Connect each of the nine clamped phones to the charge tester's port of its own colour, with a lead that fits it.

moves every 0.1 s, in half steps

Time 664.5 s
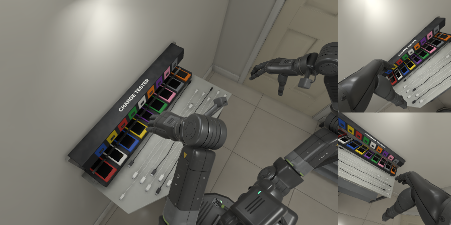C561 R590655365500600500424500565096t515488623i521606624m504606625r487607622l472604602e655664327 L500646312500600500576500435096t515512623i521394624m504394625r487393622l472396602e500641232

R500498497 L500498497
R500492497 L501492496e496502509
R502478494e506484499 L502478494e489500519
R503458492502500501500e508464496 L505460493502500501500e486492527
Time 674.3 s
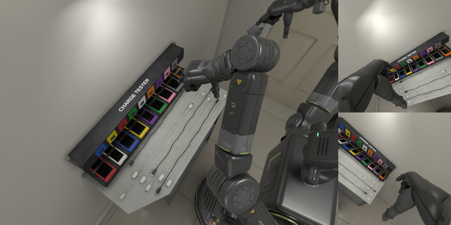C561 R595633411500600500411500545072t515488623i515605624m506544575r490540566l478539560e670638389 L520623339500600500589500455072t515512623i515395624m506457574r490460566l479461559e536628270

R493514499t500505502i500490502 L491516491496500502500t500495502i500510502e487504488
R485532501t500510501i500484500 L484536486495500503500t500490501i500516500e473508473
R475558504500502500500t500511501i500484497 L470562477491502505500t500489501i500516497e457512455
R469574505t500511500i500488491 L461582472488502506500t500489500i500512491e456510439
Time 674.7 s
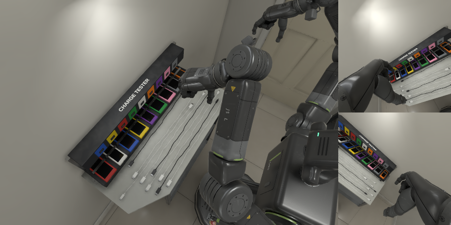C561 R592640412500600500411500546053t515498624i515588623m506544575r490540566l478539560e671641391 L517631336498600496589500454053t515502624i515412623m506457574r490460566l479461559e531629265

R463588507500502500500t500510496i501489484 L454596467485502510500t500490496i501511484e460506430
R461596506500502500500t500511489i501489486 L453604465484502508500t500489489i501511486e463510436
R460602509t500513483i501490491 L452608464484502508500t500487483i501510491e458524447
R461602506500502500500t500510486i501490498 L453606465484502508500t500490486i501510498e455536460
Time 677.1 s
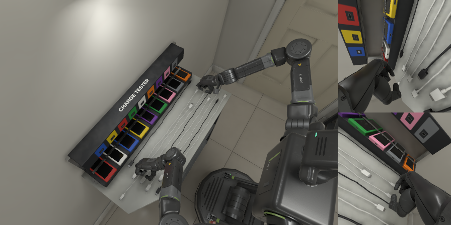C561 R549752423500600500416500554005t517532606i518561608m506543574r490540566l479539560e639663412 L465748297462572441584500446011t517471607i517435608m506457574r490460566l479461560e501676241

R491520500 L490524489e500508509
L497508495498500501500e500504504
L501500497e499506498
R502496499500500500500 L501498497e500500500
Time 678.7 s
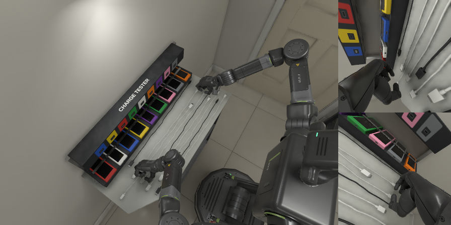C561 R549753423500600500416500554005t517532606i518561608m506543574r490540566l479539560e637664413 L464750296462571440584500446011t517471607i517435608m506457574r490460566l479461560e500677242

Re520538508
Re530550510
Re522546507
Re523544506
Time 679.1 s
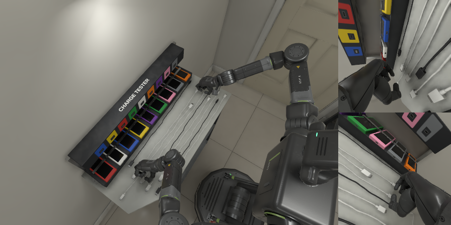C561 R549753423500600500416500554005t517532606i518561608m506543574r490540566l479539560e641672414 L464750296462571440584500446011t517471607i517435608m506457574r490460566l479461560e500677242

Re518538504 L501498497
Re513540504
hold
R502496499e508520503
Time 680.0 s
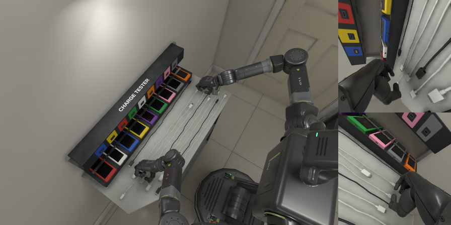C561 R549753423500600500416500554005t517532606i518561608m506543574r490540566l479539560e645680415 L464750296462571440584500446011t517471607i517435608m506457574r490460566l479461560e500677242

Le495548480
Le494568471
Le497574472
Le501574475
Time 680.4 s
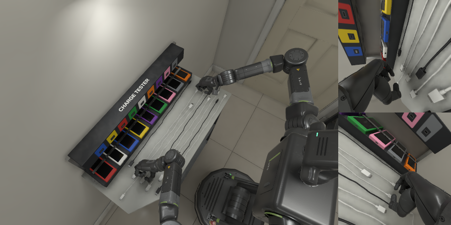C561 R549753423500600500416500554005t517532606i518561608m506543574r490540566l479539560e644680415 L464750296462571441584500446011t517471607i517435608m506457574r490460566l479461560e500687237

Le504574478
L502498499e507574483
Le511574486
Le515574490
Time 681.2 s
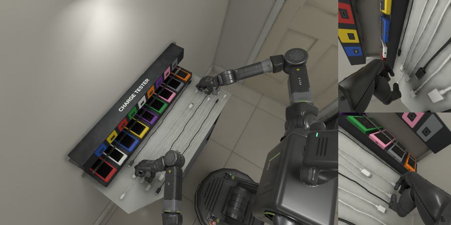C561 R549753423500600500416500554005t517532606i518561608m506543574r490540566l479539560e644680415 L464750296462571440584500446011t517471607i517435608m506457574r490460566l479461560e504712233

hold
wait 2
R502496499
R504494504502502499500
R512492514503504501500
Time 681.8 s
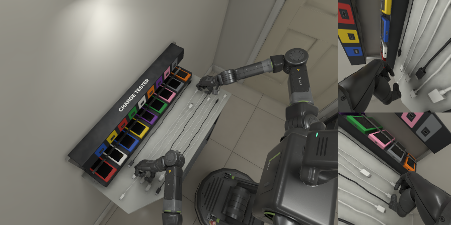C561 R549753424500600500416500555005t517532606i518561608m506543574r490540566l479539560e645680415 L464750296462571440584500446011t517471607i517435608m506457574r490460566l479461560e504712233

R521488523504506500500
R529484530506506499500e524496495
R534480536508508498500e526492494 Le502504499
R540478543510510497500e534496492
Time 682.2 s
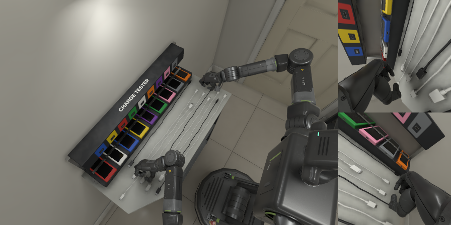C561 R554750430501600504419498559005t517532606i518561608m506543574r490540566l479539560e649679414 L464750296462571441584500446011t517471607i517435608m506457574r490460566l479461560e504712233

R546482546510512497500e539504489
R550480546508514498500e543508487
R554482544506514499500e543514487
R557488541505516497500e544524485
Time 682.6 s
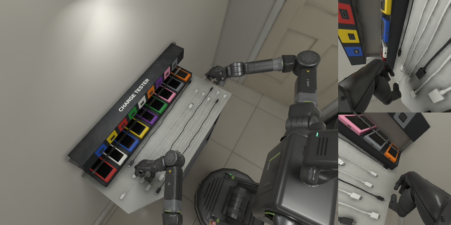C561 R564747439502600509424496565005t517532606i518561608m506543574r490540566l479539560e657681412 L464750296462571440584500446011t517471607i517435608m506457574r490460566l479461560e504713233

R556492535504514498500e542530485
R552500527503514496500e540536486
R544504520499512498500e536538486
R534512510497510499500e527538486
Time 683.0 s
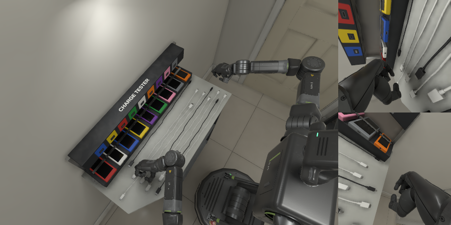C561 R573748445505600509430497572005t517532606i518561608m506543574r490540566l479539560e665687409 L464750296462571440584500446011t517471607i517435608m506457574r490460566l479461560e504713233

R522514500496506502500e519528488
R509518491496504500500e512566489 Le502500499
R498522483494502501500e504578489
R479524472492498502500e491592491
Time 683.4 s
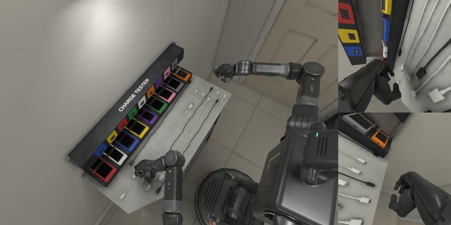C561 R577751445504600506433498574005t517532606i518561608m506543574r490540566l479539560e668694407 L464750296462571441584500446011t517471607i517435608m506457574r490460566l479461560e504713233

R461530459490492503500e477594494
R448522455490488503500e465582498
R446514456493488504500
R447506457495488503500
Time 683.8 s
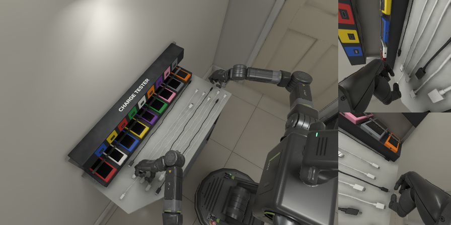C561 R567755437502600501428501569005t517532606i518561608m506543574r490540566l479539560e663710407 L464750296462571440584500446011t517471607i517435608m506457574r490460566l479461560e504713233

R444500456496486502500
R445496458499486503500e456534502
R446494460499486503500e456528502
R452490464499488503500e461520502
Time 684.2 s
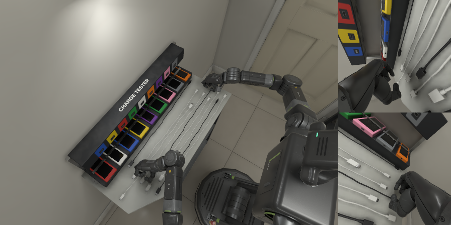C561 R557755429501600499422501562005t517532606i518561608m506543574r490540566l479539560e655717407 L464750296462571440584500446011t517471607i517435608m506457574r490460566l479461560e504713233

R458490465499488503500e463518503
R465490471501490502500e470512502
R472490476501492502500e477508503
R480490483501494502500
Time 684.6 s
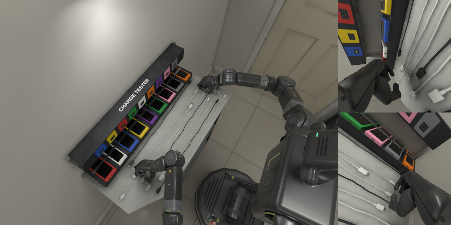C561 R550754424500600500418500558005t517532606i518561608m506543574r490540566l479539560e648720407 L464750296462571440584500446011t517471607i517435608m506457574r490460566l479461560e504713233

R490494489
R496496493500498500500
hold
hold
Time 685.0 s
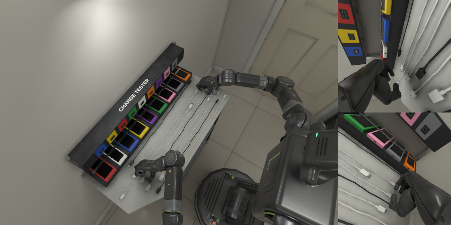C561 R549753423500600500417500557005t517532606i518561608m506543574r490540566l479539560e647720408 L464750296462571440584500446011t517471607i517435608m506457574r490460566l479461560e504713233

R500508496 L503512496
R498518492 L504528496
R495530491 L506542495500502500500
R494530492502498499500 L504544496
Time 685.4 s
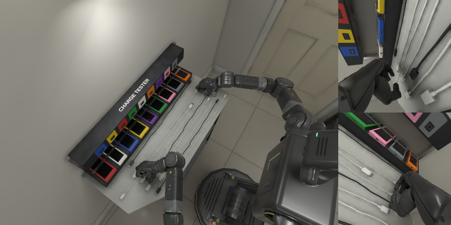C561 R549757423500600499418500557005t517532606i518561608m506543574r490540566l479539560e647722407 L465754296462571440584500446011t517471607i517435608m506457574r490460566l479461560e505715232

R496528493 L503536496
R499522494 L503526496
R499514498501502502500 L503514496
R496508502501504502500 L503508496
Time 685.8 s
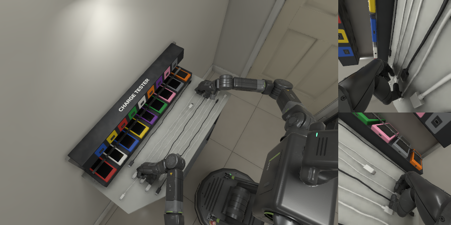C561 R548762422500600500417500556005t517532606i518561608m506543574r490540566l479539560e647724406 L465761296461571441584500445011t517471607i517435608m506457574r490460566l479461560e506718232

R492502502500506500500 L503504496
R490500503500508500500 L503502496
R491500505500508500500 L503504496500498500500
R495502503500506500500 L502504495
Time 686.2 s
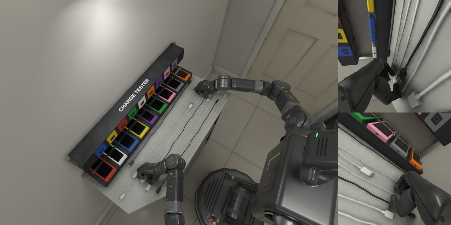C561 R546763423500600500420500560004t517532606i518560608m506543574r490540566l479539560e644726405 L466762296462571440584500446011t517471607i517434608m506457574r490460566l479461560e506719232

R496506502i499501500 L503508496
R499510498 L501508497
Ri499503500
R499508498 Lt501501500
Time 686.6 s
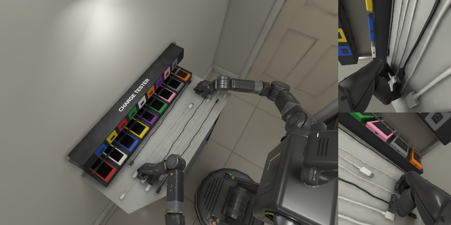C561 R546763423500600500421500561004t518533606i518561607m506543574r490540566l479539560e644726405 L466762295461570440584500446011t517471606i517435607m506457574r490460566l479461560e506719232

hold
R499504498i499502501
Ri499502502 Li500500501
Rt500503501i500498502 L502506499t501497501i500503501
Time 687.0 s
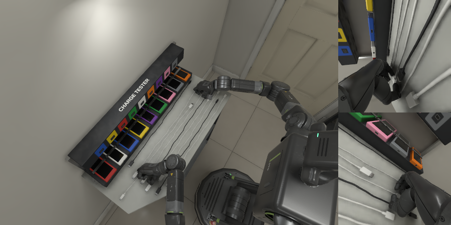C561 R546764423500600500421500561004t517533606i518561607m506543574r490540566l479539560e643726405 L466762295461570440584500446011t517472606i517435607m506457574r490460566l479461560e506719232

R499502498t500505500i500497501 Lt501496501i501504501
Ri500496501 Li501505500
R501502497t500503500i500495500 L501506497t501497500i501505500
Lt501497500i501505500
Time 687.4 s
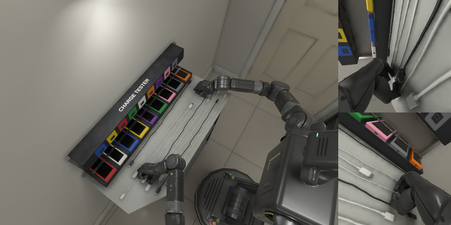C561 R546763424500600500421500561000t518537606i519557607m506543574r490540566l479539560e643726405 L466762296461571441584501446006t517468607i518438608m506457574r490460566l479461560e506719232

Ri500496500 Li501505500
R501500497t500501500i500496501 L503504496t501500500i500503500e497494499
R501498497t500502500i500496501 L503500496t501499498i501504498m500500499l500500499
R501496497t500500499i500499499l500500499 L503494496t501494496i501508496m500500497r500500497l500500498
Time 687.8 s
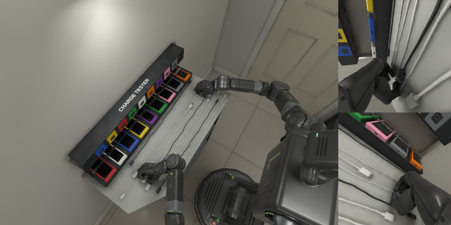C561 R545763424500600500421500561000t517538607i519554608m506543574r490540566l479539560e643726405 L466762296462571440584500446005t517468606i518440608m506457574r490460566l479461559e506718232

R503494496t501506496i501493496m500500498r500500497l500500497 L500488496t501489495i502511494l500500497
R503488496t501511494i502490494m500500497l501500497 L501478497t501492496i501509496m500500497r500500497
R503478496t501509495i502491495m500500497r500500497 L501474497t501495498i501505498m500500497r500500497l501499497
R501472497t500505498i501495497m500500497r500500497l501501497 L501472497m500500497r500500497
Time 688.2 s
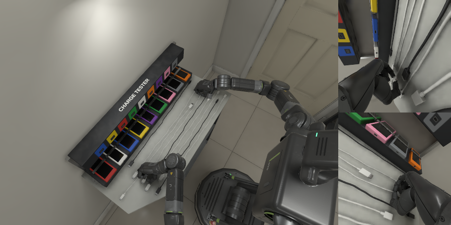C561 R546761424500600500421500561000t518539605i521553608m506543571r490540563l479539557e643726405 L466759295462571440584500446004t518467606i518440608m506456570r490460562l479460556e506717232

R501468497t501504498m500500497 L501472497t500496498m500500497l501499498
R501468497i499495497m500500497r500500497 L501474497m500500497r500500497l500500498
R501468497t500503499i500496498m500500497r500500497l500500498 L501478497m500500497l500500498
R501472497m500500497l500500498 L501484497
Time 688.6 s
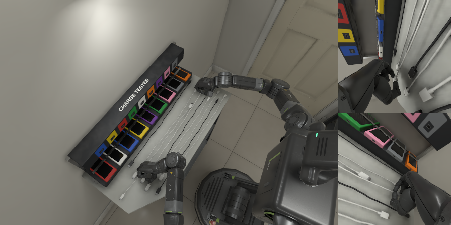C561 R546756423500600500421500561000t517539606i519554608m506543567r490540560l479540554e643724406 L466754295462570440584500446004t518467606i518440608m506456566r490460559l479460553e505716232

R501480497 L501488497m500500497r500499498l500499498
R501486497t501504498i501495497m500501498r500501499l500501499 L501492497
hold
Lm500499499r500499499l500499499
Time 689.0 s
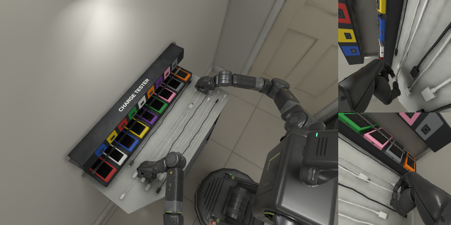C561 R546754423500600500421500561000t517539606i519553608m506544565r490541558l478541553e642723407 L466753295462570440584500446004t518467606i518440608m506456563r490459557l478458551e505715232

Rm500501498r500501498l500501498
hold
Lr499499499
R497496495500498500500m500500499r499501499 L502494504502506499500
R493494486499492503500 L505488511500512500500
R486490476499486503500 L507480523500522500500
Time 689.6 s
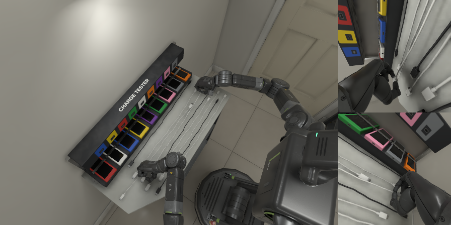C561 R545754423500600500419500559000t517539606i519553608m506545563r490542556l478542551e642723407 L466752296460571442582500443004t518467606i518440608m506455563r490458556l478458551e505715232

R479488468496480502500 L512476532500530500500
R474486462496474502500 L514472540500536500500
R469486457495470503500 L514468545500540500500e493478495
R468484454496468504500 L514466545500540500500e492474493
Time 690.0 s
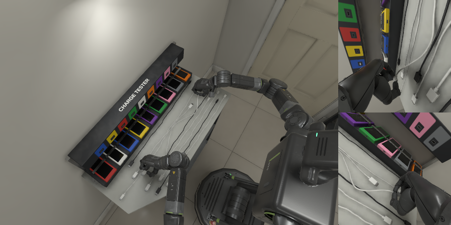C561 R540752416499600497411500546000t517539606i519554608m506545563r490542556l478542551e639724407 L468748304448570451568499427004t518467606i518440608m506455563r490458556l478458551e504712231

R468482451495468503500 L514466545500542500500
R468482451495468503500 L513468543500542500500
R466482450495468503500 L514466545502542499500
R467484452496468504500 L513466543502542499500t500495498r500499500
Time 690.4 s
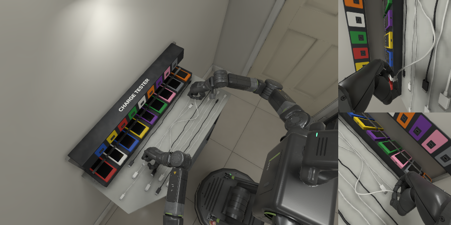C561 R534749407498600494404500527000t517539606i519554608m506545563r490542556l478542551e633725406 L469742314437570467546499411004t518467606i518440608m506455563r490458556l478458551e502708230

R467484452496466504500 L514466545500542500500
R468484451493466504500 L511466544500542500500t500494497i501506497
R467482452493468504500 L511466544500542500500t500493497i501507497
R468482454495468503500 L511466544502540499500t501492496i502508496
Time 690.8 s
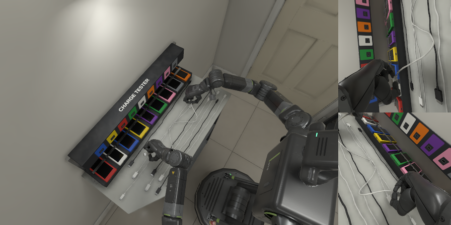C561 R528746399497599489400498505000t517539606i519553608m506545563r490542556l478542551e626726406 L471736323430570485520499402004t518467606i518440608m506455563r490457556l478458551e502704229

R467484452495468503500 L511468544500542500500t501491495i502509495e496472500
R467484452495468503500 L509466545500542500500t501490495i502510495
R468484454496468504500 L508466543500542500500
R468488454496468504500 L507466546500542500500
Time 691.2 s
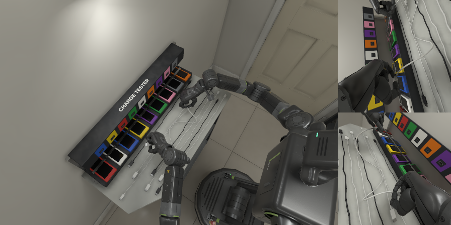C561 R521744390498599486401496484000t518539606i519553608m506545563r490542556l478542551e617727404 L473730333429570504493498400004t518467606i519440608m506455563r490457556l478458551e501699229

R466488455495468503500 L506464546500542500500
R465490457495468503500 L500464549500542500500
R465492462495468503500 L496464549502542499500
R463500467496468504500 L487462554502542499500
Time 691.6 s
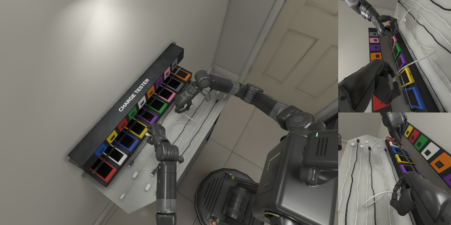C561 R514742382500598482407493464000t518539606i519553608m506545563r490542556l478542551e607727401 L473724343433570523466498406004t518467606i519440608m506455563r490457556l478458551e500694233

R461506472496468504500 L474458556500540500500
R461516481495472503500 L459460561500536500500
R461522493495476503500t501505498i501494497r500501500 L447466563500530500500
R466524504496482502500t501506497i502493496 L447480554500520500500
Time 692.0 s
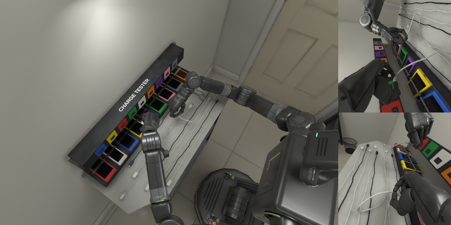C561 R507745378502598479416490447000t518539606i519553608m506545563r490542556l478542551e597726397 L466717355440571538445498416004t518467606i519440608m506455563r490457556l478458551e500691244

R472520507t501508496i502492495 L456490538501512502500
R483510506t501509495i502491494 L471496519501504502500
Lt501492496i501508496
Rt500506497i499494496 Lt501495497i500505497m500499499
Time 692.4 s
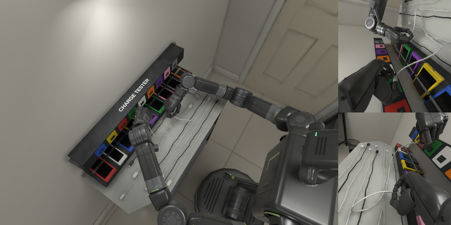C561 R503748380502598478418489443000t517539606i519553608m506545563r490543556l478542551e593725395 L460716361442571541441498419004t518467606i519440608m506455563r490457556l478458551e502691253

Rt501505498i501495497 Lt501496498
hold
Li501505498
hold
